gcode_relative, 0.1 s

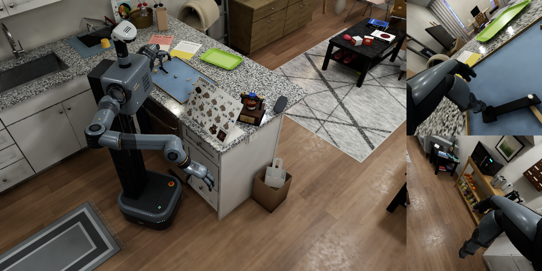R 628 -445 314, 0 0 -100, 100 7 0, 96, tips 16 -13 122, 29 106 123, 6 107 124, -18 107 121. L -119 794 51, 7 15 -99, -42 -89 -17, 70, tips 18 -6 124, 28 -92 125, 6 -92 125, -13 -40 66. Base. Camera 949 -1251 1494, -24 66 -71, 95 32 -2

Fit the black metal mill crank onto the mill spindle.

T2 G91 G1 X-2.2 Y-4.5 Z9.3 A-1.1 B0.7 C-1.0 S62.5
T2 M100 (thumb) -0.6 0.8 -0.9
T2 M100 (index) -0.1 4.6 0.0
T2 M100 (middle) 0.0 4.5 0.0
